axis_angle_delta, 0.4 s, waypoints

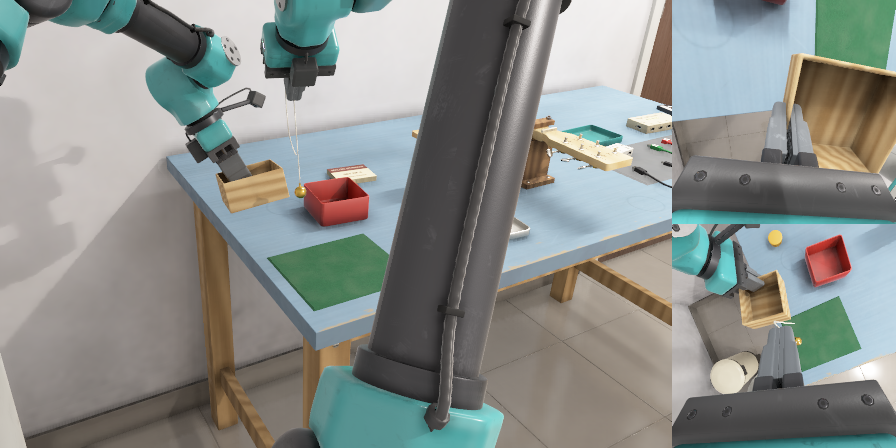R 641 -2 1113, 54 26 -80, 43 -90 0, 0. L 737 122 917, 4 -50 -87, -85 -47 23, 2. Camera -230 -230 1365, 87 16 -47, 19 -98 3

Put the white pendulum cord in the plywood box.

right position: 0.0 0.0 1.6; rotation: 0.51 -0.86 -0.03 1.3
left position: -4.9 -5.7 -0.3; rotation: -0.21 0.62 -0.76 0.2; gripper: 0.0
